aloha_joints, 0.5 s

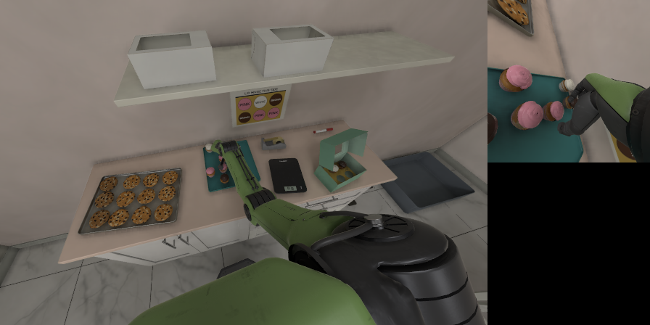R joints 32 -6 57 -43 -41, 690 -110 80, 28 -31 -91, 82 57 6, 32, tips 15 14 124, 15 79 125, 6 43 73, -10 40 65. Torso joints 919. Base. Camera 119 -25 765, 56 -20 -80, -34 -94 0
[0.558, -0.096, 0.994, -0.742, -0.720, 0.33, 0.015, 0.014, 0.124, 0.015, 0.079, 0.125, 0.006, 0.043, 0.073, -0.010, 0.040, 0.065, 0.919, 0.000, 0.000, 0.000]

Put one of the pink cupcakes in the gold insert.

[0.638, -0.093, 0.697, -0.519, -0.715, 0.32, 0.015, 0.015, 0.124, 0.014, 0.079, 0.125, 0.006, 0.043, 0.074, -0.010, 0.040, 0.066, 0.919, 0.000, 0.000, 0.000]
